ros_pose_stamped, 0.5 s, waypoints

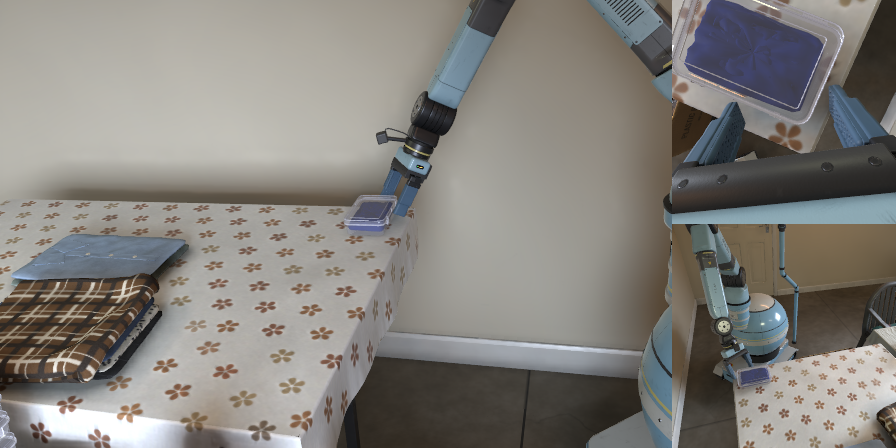R 655 443 812, 13 47 -87, 97 -23 2, 88. Camera -700 1241 1460, 83 -39 -40, -47 -88 -10
pose: {position: {x: 0.6555, y: 0.4426, z: 0.8123}, orientation: {x: -0.757, y: -0.603, z: -0.201, w: 0.148}}
gripper: {position: 0.0880}

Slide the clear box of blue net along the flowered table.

pose: {position: {x: 0.6289, y: 0.5245, z: 0.8091}, orientation: {x: -0.741, y: -0.610, z: -0.224, w: 0.169}}
